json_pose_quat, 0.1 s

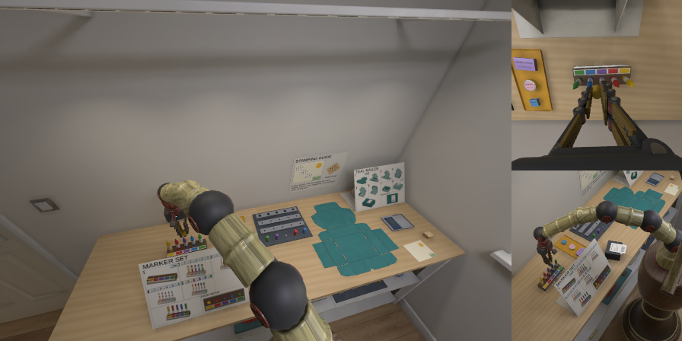R 726 307 192, 0 -1 -100, 9 100 -1, 16. Base. Camera 63 166 1017, 75 -28 -60, -35 -94 1
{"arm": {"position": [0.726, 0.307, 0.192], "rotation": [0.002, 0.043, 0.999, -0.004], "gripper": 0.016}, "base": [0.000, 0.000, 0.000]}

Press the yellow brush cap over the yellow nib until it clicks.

{"arm": {"position": [0.737, 0.359, 0.196], "rotation": [0.004, 0.043, 0.999, 0.000], "gripper": 0.000}}
